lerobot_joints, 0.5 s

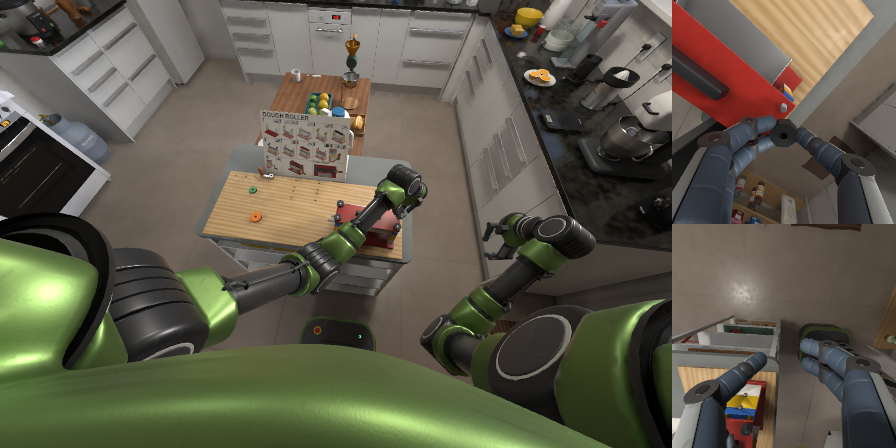R joints 39 4 123 29 -97 143, 432 -440 1162, 0 0 -100, -99 -15 0, 36, tips 0 -27 145, 12 26 147, -12 26 147. L joints -38 30 75 14 -67 160, 561 -188 1102, 0 0 -100, 54 -84 0, 19, tips 0 20 145, 12 -17 146, -12 -16 147. Torso joints 839. Base. Head 8 62. Camera 98 6 1825, 46 6 -88, 13 -99 0
{"right_j1.pos": 39.3, "right_j2.pos": 4.2, "right_j3.pos": 123.1, "right_j4.pos": 28.9, "right_j5.pos": -96.9, "right_j6.pos": 143.3, "right_grip.pos": 29, "right_thumb_x.pos": 0.0, "right_thumb_y.pos": -27.3, "right_thumb_z.pos": 145.0, "right_index_x.pos": 11.5, "right_index_y.pos": 26.0, "right_index_z.pos": 146.6, "right_middle_x.pos": -11.5, "right_middle_y.pos": 26.2, "right_middle_z.pos": 146.7, "left_j1.pos": -38.2, "left_j2.pos": 30.0, "left_j3.pos": 74.9, "left_j4.pos": 13.5, "left_j5.pos": -66.9, "left_j6.pos": 159.5, "left_grip.pos": 15, "left_thumb_x.pos": 0.0, "left_thumb_y.pos": 19.7, "left_thumb_z.pos": 144.7, "left_index_x.pos": 11.5, "left_index_y.pos": -17.1, "left_index_z.pos": 146.0, "left_middle_x.pos": -11.5, "left_middle_y.pos": -16.3, "left_middle_z.pos": 146.6, "t1.pos": 838.5, "forward.pos": 0.0, "left.pos": 0.0, "turn_left.pos": 0.0, "pan.pos": 7.6, "tilt.pos": 61.9}

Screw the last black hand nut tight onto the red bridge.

{"right_j1.pos": 39.3, "right_j2.pos": 4.2, "right_j3.pos": 123.1, "right_j4.pos": 28.9, "right_j5.pos": -96.9, "right_j6.pos": 143.2, "right_grip.pos": 29, "right_thumb_x.pos": 0.0, "right_thumb_y.pos": -27.0, "right_thumb_z.pos": 144.8, "right_index_x.pos": 11.5, "right_index_y.pos": 25.8, "right_index_z.pos": 147.0, "right_middle_x.pos": -11.5, "right_middle_y.pos": 26.5, "right_middle_z.pos": 147.1, "left_j1.pos": -35.9, "left_j2.pos": 32.5, "left_j3.pos": 70.5, "left_j4.pos": 15.6, "left_j5.pos": -67.7, "left_j6.pos": 157.6, "left_grip.pos": 4, "left_thumb_x.pos": 0.0, "left_thumb_y.pos": 8.2, "left_thumb_z.pos": 141.0, "left_index_x.pos": 11.5, "left_index_y.pos": -7.4, "left_index_z.pos": 142.3, "left_middle_x.pos": -11.5, "left_middle_y.pos": -6.5, "left_middle_z.pos": 143.4, "t1.pos": 838.5, "forward.pos": 0.1, "left.pos": 0.0, "turn_left.pos": 0.0, "pan.pos": 7.6, "tilt.pos": 61.9}
